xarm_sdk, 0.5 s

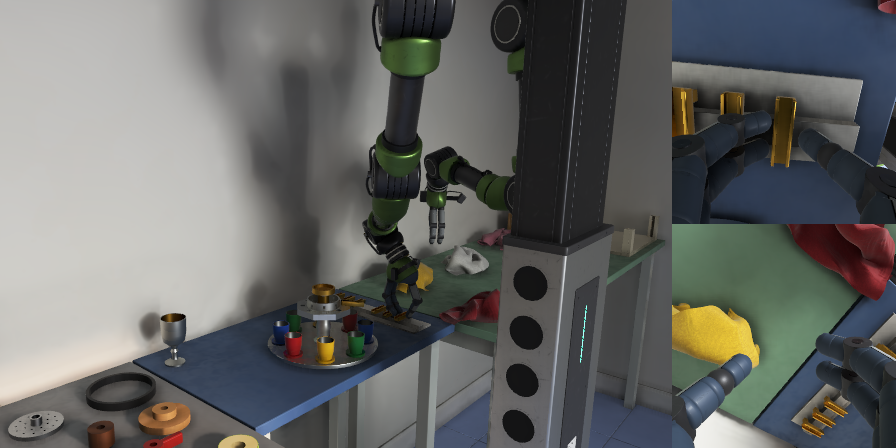R 389 -377 1003, 0 0 -100, -65 76 0, 47, tips 0 -33 146, 12 31 147, -12 31 147. L 344 -162 839, 0 -8 -100, -100 0 0, 20, tips 0 20 146, 12 -18 147, -12 -18 147. Base. Camera -530 1118 1410, 64 -74 -21, -75 -66 1
right.set_servo_cartesian([389.5, -377.1, 1002.9, -180.0, -0.1, -139.7])
right.set_gripper_position(316)
right.move_thumb(0.0, -32.7, 145.8)
right.move_index(11.5, 31.5, 146.6)
right.move_middle(-11.5, 31.2, 147.0)
left.set_servo_cartesian([343.6, -161.5, 839.1, -180.0, -4.6, -90.1])
left.set_gripper_position(137)
left.move_thumb(0.0, 19.5, 145.8)
left.move_index(11.5, -17.8, 146.8)
left.move_middle(-11.5, -17.9, 146.9)
base.move(0.0, 0.0, 0.0)

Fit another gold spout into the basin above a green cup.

right.set_servo_cartesian([389.3, -377.0, 1003.0, -180.0, -0.2, -139.7])
right.set_gripper_position(319)
right.move_thumb(0.0, -32.8, 145.8)
right.move_index(11.5, 31.9, 146.6)
right.move_middle(-11.5, 31.3, 147.0)
left.set_servo_cartesian([344.3, -161.6, 832.8, -180.0, -4.4, -90.0])
left.set_gripper_position(77)
left.move_thumb(0.0, 14.6, 145.7)
left.move_index(11.5, -12.8, 146.8)
left.move_middle(-11.5, -13.1, 146.4)
